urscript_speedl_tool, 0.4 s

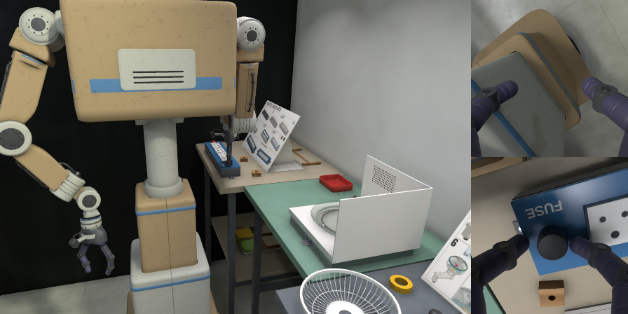R -21 522 1417, 0 100 0, 4 0 100, 36, tips 0 -27 146, 0 26 147. L -430 699 879, 7 98 -16, -95 11 28, 58, tips 0 38 146, 0 -37 147. Base. Camera 1454, 0 34 94, 100 -1 0

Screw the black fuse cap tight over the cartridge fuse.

speedl(in_tool([0.002, -0.001, 0.000, 0.00, 0.00, -2.08]), a=5) # right
rq_move(182) # right
set_thumb([0.000, 0.000, 0.000]) # right
set_index([0.000, 0.000, 0.000]) # right
speedl(in_tool([0.000, 0.000, 0.000, 0.00, 0.00, 0.00]), a=5) # left
rq_move(136) # left
set_thumb([0.000, 0.000, 0.000]) # left
set_index([0.000, 0.000, 0.000]) # left
set_base([0.000, 0.000, 0.000])
